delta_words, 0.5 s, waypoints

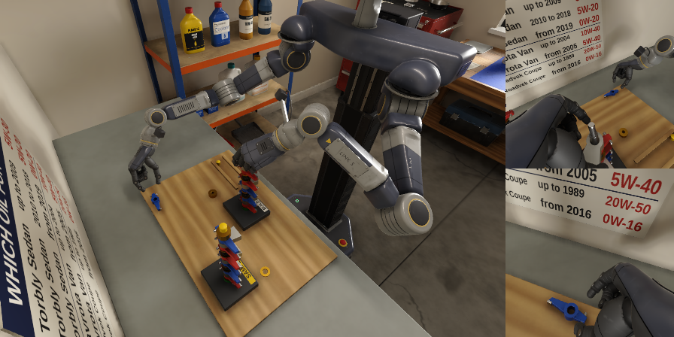R -354 733 628, 29 88 -37, -79 0 -61, 24, tips 15 19 124, 15 74 125, 6 43 74, -10 40 66, -22 40 59. L -4 540 561, -19 88 43, 91 0 42, 41, tips 15 -8 124, 15 -85 125, 7 -44 74, -10 -40 66, -21 -39 60. Base. Camera 808, 1 72 70, 100 -1 0

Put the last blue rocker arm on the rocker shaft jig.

R right 0 open 1t500500500i500500500m500501499l500500500 L right 2 up 1 near 1 cw 24 close 1t500500500i500500500m500500499r500500499l500500500 B500500500
